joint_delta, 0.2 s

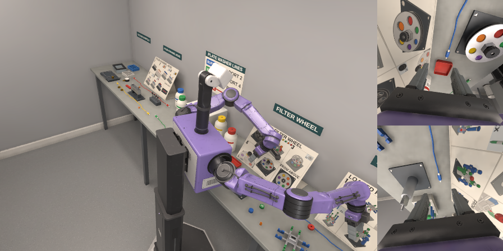R joints 128 66 39 78 58 90 -122, 539 -589 151, 9 -37 -93, 97 24 0, 56. L joints 114 -1 64 86 83 110 -35, 420 -11 137, -9 36 -93, -97 -25 0, 56. Torso joints 782. Base. Camera -425 -873 1108, 35 75 -56, 92 -39 5

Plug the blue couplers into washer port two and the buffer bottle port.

R414506529499503428556500 L451493482498481456537500 T501 B500500500
